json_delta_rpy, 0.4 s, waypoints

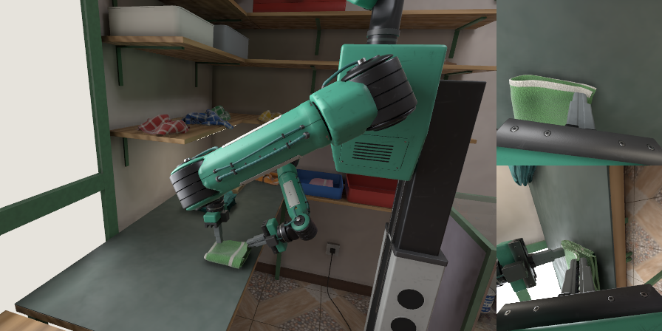R 374 -21 838, 87 1 -49, -49 -2 -87, 3. L 492 -7 832, -16 0 -99, 3 -100 0, 0. Base. Camera 141 830 1387, 28 -92 -28, -95 -30 5

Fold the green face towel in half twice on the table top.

{"right": {"position": {"x": -3.1, "y": 3.4, "z": 3.6}, "rotation": {"roll": -0.5, "pitch": 0.3, "yaw": -0.3}, "grip": 0.15}, "left": {"position": {"x": 0.1, "y": 0.2, "z": 7.1}, "rotation": {"roll": -0.5, "pitch": 0.2, "yaw": 0.0}, "grip": 0.06}}
